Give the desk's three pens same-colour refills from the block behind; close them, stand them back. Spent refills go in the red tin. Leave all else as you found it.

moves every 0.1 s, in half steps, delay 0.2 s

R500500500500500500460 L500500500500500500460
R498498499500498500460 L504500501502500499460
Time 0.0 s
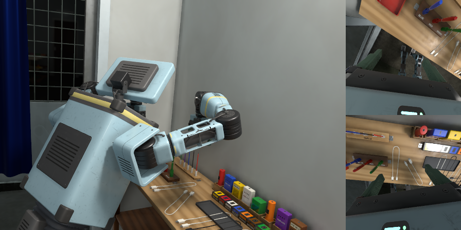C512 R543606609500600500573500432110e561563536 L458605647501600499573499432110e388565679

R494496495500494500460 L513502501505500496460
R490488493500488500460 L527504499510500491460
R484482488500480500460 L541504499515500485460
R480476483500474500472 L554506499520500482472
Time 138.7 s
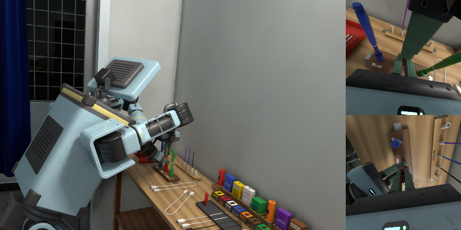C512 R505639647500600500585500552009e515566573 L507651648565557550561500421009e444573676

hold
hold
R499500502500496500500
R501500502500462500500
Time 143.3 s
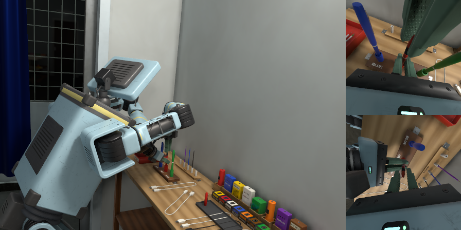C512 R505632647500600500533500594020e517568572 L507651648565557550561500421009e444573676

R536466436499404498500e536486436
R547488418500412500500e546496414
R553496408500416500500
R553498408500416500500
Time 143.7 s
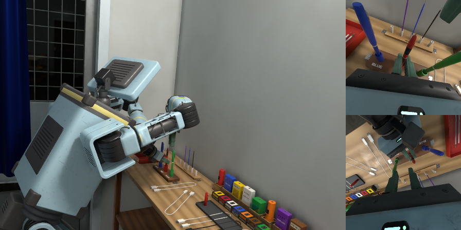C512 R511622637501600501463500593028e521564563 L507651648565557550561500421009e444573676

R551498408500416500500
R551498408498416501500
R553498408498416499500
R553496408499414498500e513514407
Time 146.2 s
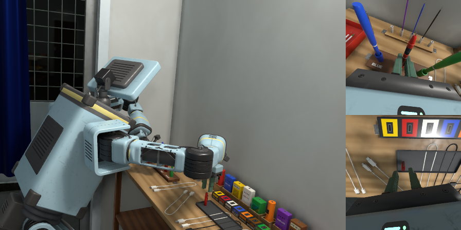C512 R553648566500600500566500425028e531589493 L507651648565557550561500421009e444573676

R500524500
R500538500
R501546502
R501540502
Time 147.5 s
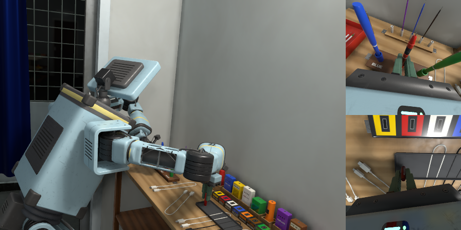C512 R553660566500600500566500425012e531592494 L507651648565557550561500421009e444573676

hold
R500488500
R500470500
R499444502
R495424506
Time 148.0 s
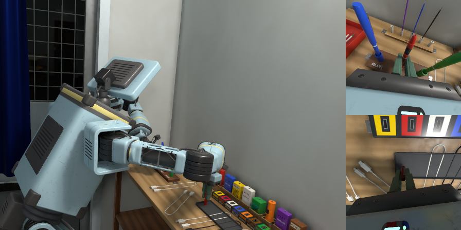C512 R553658566500600500566500425012e531592494 L507651648565557550561500421009e444573676

R488410518e503466512
R478410533e507458525
R468416549
R461422559
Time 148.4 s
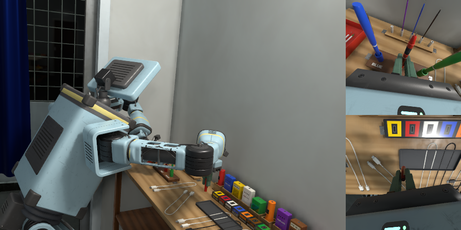C512 R551640569500600500566500425012e531587494 L507651648565557550561500421009e444574677

R458428562
R456432565
R454442572500498500500
R452456578500494500500
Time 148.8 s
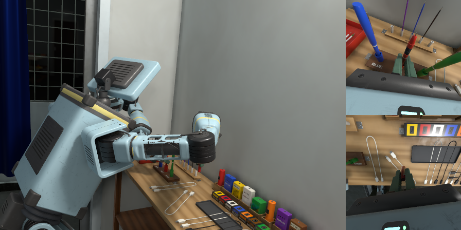C512 R543625580500600500566500425012e534579505 L507651648565557550561500421009e444574677

R450474585500490500500e499470584
R449490590500488500500
R449498592500488500500
R449502592502488499500
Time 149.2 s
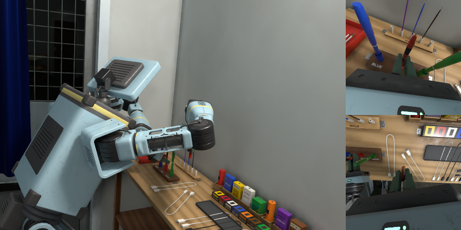C512 R531615600500600499570499428012e534572522 L507651648565557550561500421009e444573677

R449502592502488499500
R449504592500486500500e474492591
R450502594500486500500
R452502593502486499500
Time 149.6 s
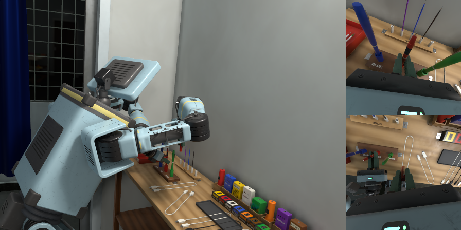C512 R520615620500600499576499435012e532570543 L507651648565557550561500421009e444573676

R453502589502488499500
R455504582502488499500
R466510562502490499500
R478518540
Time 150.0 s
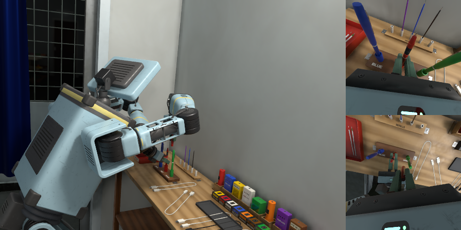C512 R509615640500600499582499443012e523570563 L507651648565557550561500421009e444573677

R490524517
R499524504
R502516499
hold
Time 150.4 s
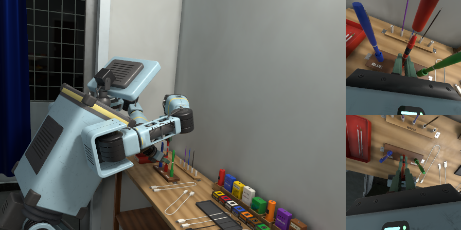C512 R505619647501600500584499446012e518572572 L507651648565557550561500421009e444573677

R500500500500498500500
hold
R500500500
hold
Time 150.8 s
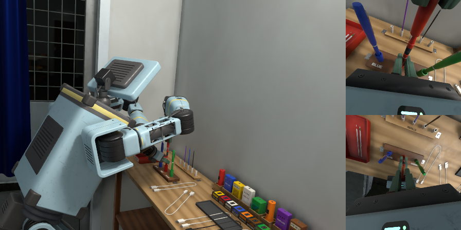C512 R505621647500600500585500447012e518573572 L507651648565557550561500421009e444573677

hold
R502504499
R502510499
R502516499
R500520500
R500522500
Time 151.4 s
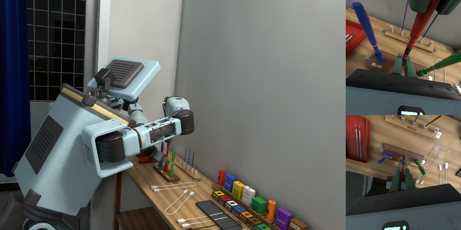C512 R505622647500600500585500447012e519573572 L507651648565557550561500421009e444573677

R500520500
R500512500
hold
hold
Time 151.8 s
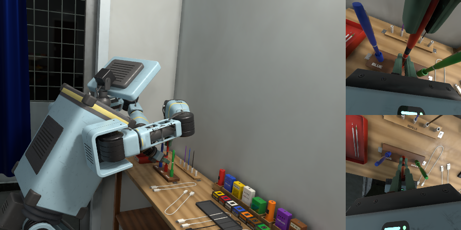C512 R505626647501600500585500447012e519576572 L507651648565557550561500421009e444573677

R500512500
R500526500
R502536499
R502536499e502512501
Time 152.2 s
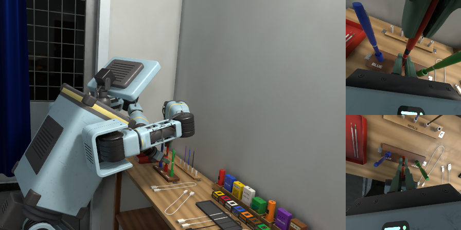C512 R505628647501600500585500447012e519576572 L507651648565557550561500421009e444573677

R500532500e502510499
R500526500e501508502
R500526500
R500534500
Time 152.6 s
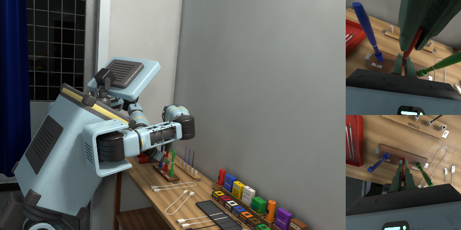C512 R505634647501600500585500447012e520579572 L507651648565557550561500421009e444573677

hold
R502532499
hold
hold
R500522500
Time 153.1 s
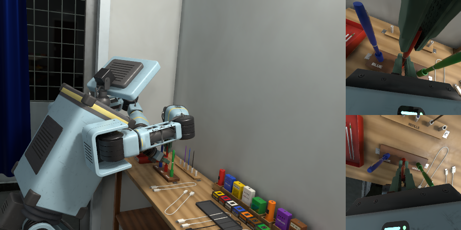C512 R505635647501600501585500447012e520579572 L507651648565557550561499421009e444574677

R500512500
R500504500
R499496498
R499494498
hold
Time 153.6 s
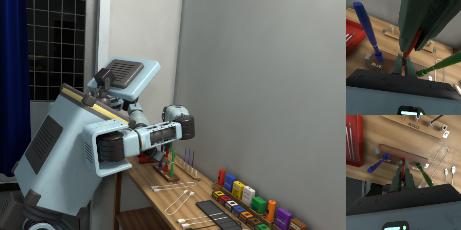C512 R505635647501600500585500447012e520579572 L507651648565557550561499421009e444573677

R500494500
hold
L501504502
R500498500
R500502500498500501518 L501504502501500502521
hold
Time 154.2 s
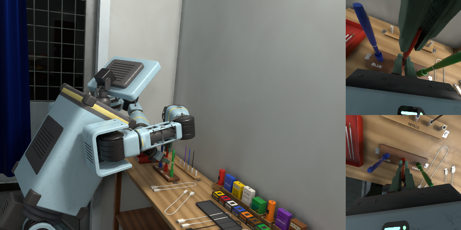C512 R505635647501600500585500447012e520579572 L507651648565557550561499421009e444573677

hold
L500500500
L498498499
R500492500 L493494496
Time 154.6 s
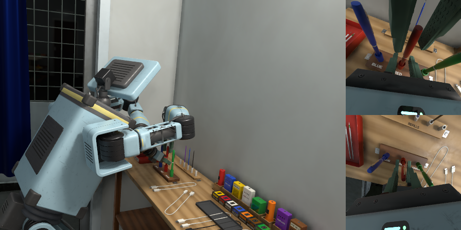C512 R505635647500600500585500447030e520579572 L507651648565558550561500421030e444573677

R500478500 L487488489
R500454500 L476476480
R497438505 L462468476e495476497
R484446530 L452472506e476474519
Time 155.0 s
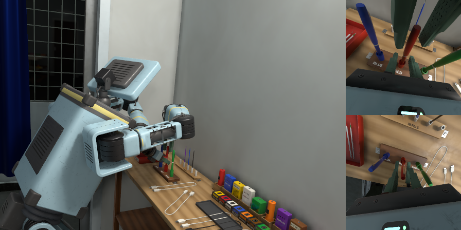C512 R505632647500600500584500447030e520578572 L505650647565558550561500421030e444573677

R470464554 L450482542e457478539
R464484569500502500500 L458494562e449482546
R466500564 L467500559e451486541
R480510539 L484504540
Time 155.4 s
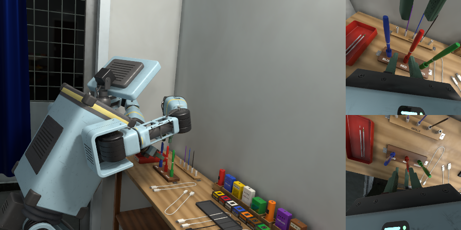C512 R502621653500600500585500447030e513573578 L496644648565558550561500421030e439568680

R492516517 L500506523
R499514504 L505506509
hold
L500500500
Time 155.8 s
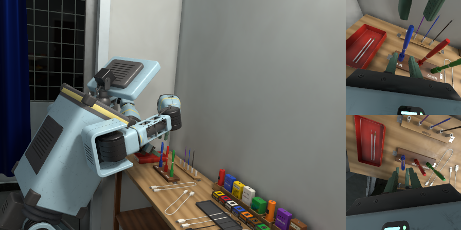C512 R497623663500600500584500446030e505574587 L492645658565558550561500420030e431566687

hold
hold
R500510500 L506506507500500500496
R500524500 L514514513e497526511
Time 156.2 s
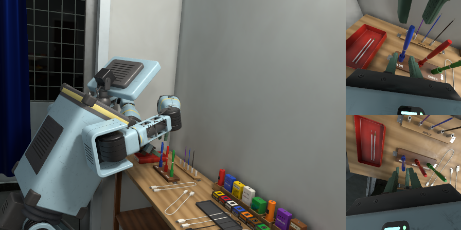C512 R497623663500600500584500446030e505575587 L492645658565558550561500421030e431567687

R502538499 L522522519e495538518
R502544501501498502500 L527526521e498536513
R500540500 L524522520e498530509
R500528500 L517514514e495524510
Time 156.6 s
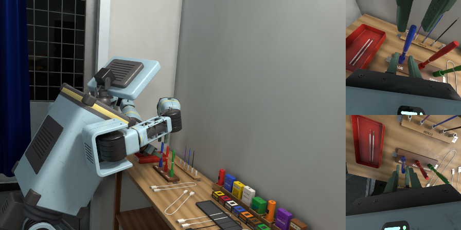C512 R497628663500600500584500446030e506577587 L495648660565558550561500421026e431571689

R500514500 L508506506499500498500
L501504502
R500496500
hold
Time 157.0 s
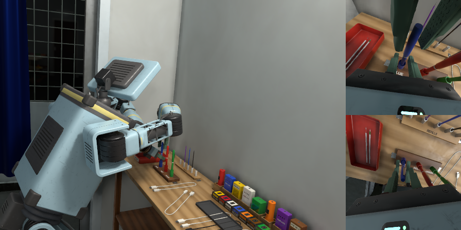C512 R497635663499600500585501447030e507581587 L499652663565558550561500421026e430576691

hold
R500500500500500500470 L500500500500500500474
hold
hold
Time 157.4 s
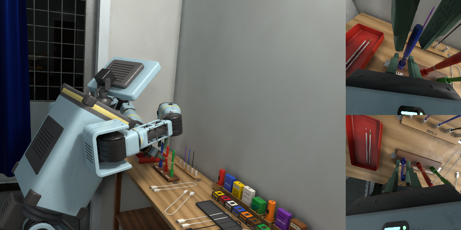C512 R497634663499600500585501447030e507581586 L499651663565557550561499421026e430576691

hold
R500498500
R500490500
R500480500
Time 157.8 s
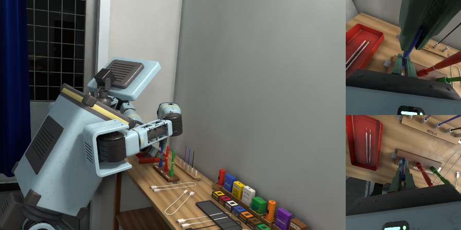C512 R497634663499600500585501447012e507581586 L499651663565557550561499421009e430576691

R500468500
R500460500
R500466500
R500476500
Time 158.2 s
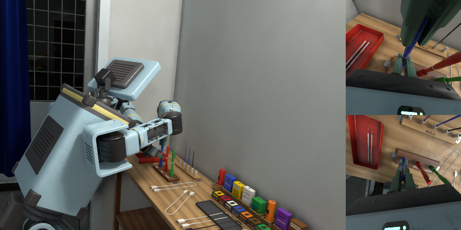C512 R497630663499600500585501447012e506579586 L499651663565557550561499421009e430576691

R500488500
hold
hold
R500500500
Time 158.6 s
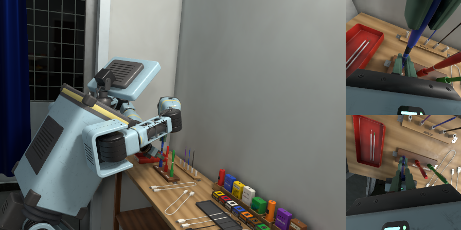C512 R497625663499600500585501447012e505576586 L499651663565557550561499421009e430576691

R500498500
R500486500
R502472499
R507454488
R515444473500502500500
R531460443500504500500
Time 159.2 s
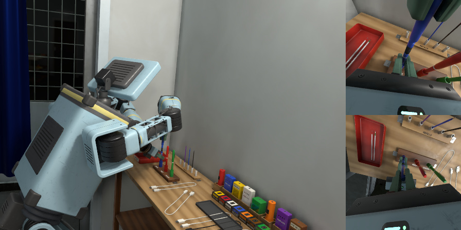C512 R498622663499600500584501447012e505575586 L499651663565557550561499421009e430576691

R545486418500506500500 L500502500
R553500408500508500500e572490411
R552502406498508501500
R551500404498506501500
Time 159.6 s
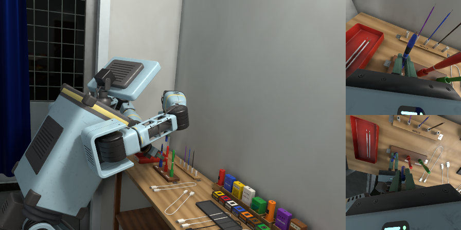C512 R502614654500600500583500445012e515570575 L499651663566557549561499421009e430576691

R551502404498506501500
R552500406498508501500
R553500408498508501500
R553500408500506500500e525502407
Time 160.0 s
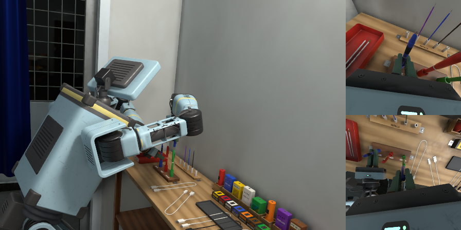C512 R515614630500600501580500440012e527570555 L499651663566557550561499421009e430576691

R552500406500506500500e519502401
R552502406498506501500e514510404
R553510408498508501500e509516408
R552524412498508501500e504518412
